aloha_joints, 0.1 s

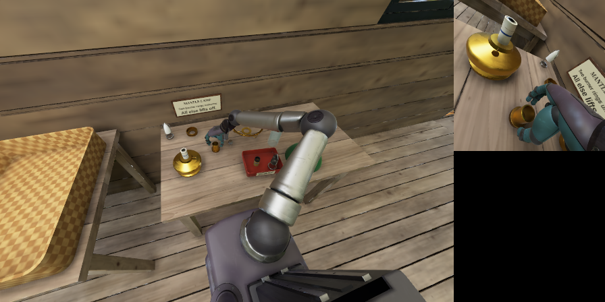R joints 50 66 64 92 -37 35 -45, 590 26 54, 0 0 -100, 53 85 0, 57, tips 15 10 124, 24 83 126, 6 83 126, -10 40 66, -21 39 59. Torso joints 590. Base. Head -17 52. Camera 14 131 729, 59 -18 -79, -29 -96 0
[0.865, 1.160, 1.122, 1.602, -0.646, 0.613, -0.789, 0.60, 0.015, 0.010, 0.124, 0.024, 0.083, 0.126, 0.006, 0.083, 0.126, -0.010, 0.040, 0.066, -0.021, 0.039, 0.059, 0.590, 0.000, 0.000, 0.000, -0.296, 0.906]

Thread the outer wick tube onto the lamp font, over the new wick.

[0.859, 1.174, 1.107, 1.603, -0.655, 0.595, -0.792, 0.60, 0.015, 0.010, 0.124, 0.024, 0.083, 0.126, 0.006, 0.084, 0.126, -0.010, 0.040, 0.066, -0.021, 0.039, 0.060, 0.590, 0.000, 0.000, 0.000, -0.295, 0.905]
